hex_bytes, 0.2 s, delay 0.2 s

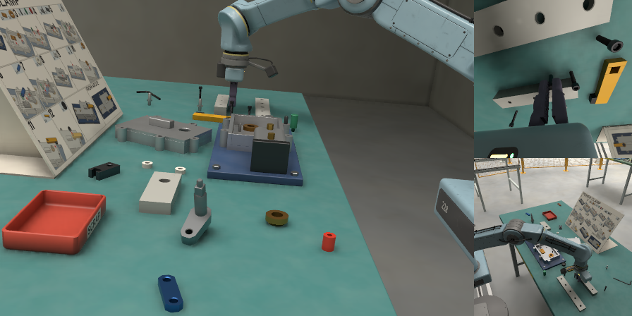R 12 286 1314, 1 100 0, -4 0 -100, 6. Base. Camera 317, 3 31 95, 100 -8 0

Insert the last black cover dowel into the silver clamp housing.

80086C6547F88047E6FFF800800800
